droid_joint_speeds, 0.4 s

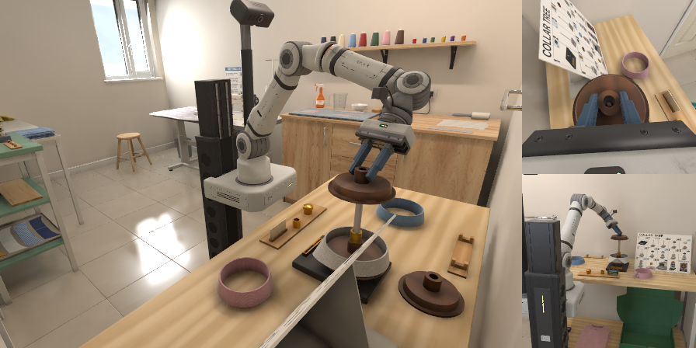R joints 14 33 76 -46 80 105, 603 -302 274, -22 -67 -71, -95 30 1, 33. Torso joints 404. Base. Camera 774 -897 500, -56 74 -36, 80 59 -3

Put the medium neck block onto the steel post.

[0.00, 0.14, 0.25, -0.07, -0.27, 0.29, 1.00, 0.000, 0.000, 0.000, 0.000]
